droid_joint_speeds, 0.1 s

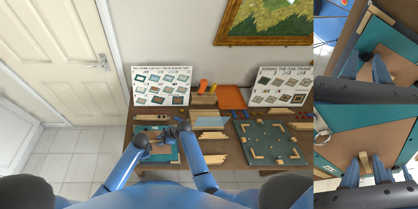R joints -13 -4 99 33 -86 -77, 398 -16 44, 0 55 -83, -100 0 0, 31. L joints -31 -12 112 0 -100 -39, 317 70 42, 0 0 -100, 94 34 0, 31. Torso joints 713. Base. Head 0 55. Camera 99 0 858, 58 0 -82, 0 -100 0

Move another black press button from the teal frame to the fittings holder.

[0.00, 0.01, -0.01, 0.00, 0.00, 0.00, 0.67, 0.01, 0.00, -0.01, 0.00, 0.00, -0.01, 0.67, -0.001, 0.000, 0.000, 0.00, 0.00, 0.00]
